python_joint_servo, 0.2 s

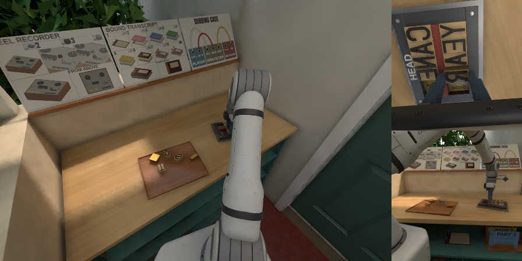R joints 28 46 82 -1 52 70, 613 -301 55, 0 -1 -100, -99 13 0, 41. Torso joints 518. Base. Camera 2 123 695, 69 -24 -68, -33 -94 0
arm.servo_j([0.495, 0.808, 1.429, -0.010, 0.904, 1.214])
arm.gripper.move(0.041)
torso.move(0.518)
base.move(0.000, 0.000, 0.000)

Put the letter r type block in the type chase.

arm.servo_j([0.498, 0.821, 1.429, -0.009, 0.889, 1.211])
arm.gripper.move(0.035)
